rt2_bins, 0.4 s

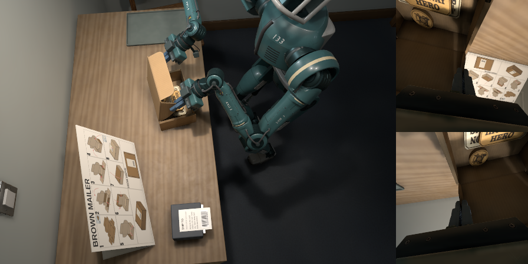R 537 -114 1018, 78 -1 -63, 1 100 0, 2. L 546 104 1018, 79 -5 -62, 6 100 1, 2. Base. Camera 647 688 2083, -13 -39 -91, -94 33 0

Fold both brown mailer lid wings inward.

0 108 133 112 134 78 110 250 108 125 111 119 78 147 252 128 128 128
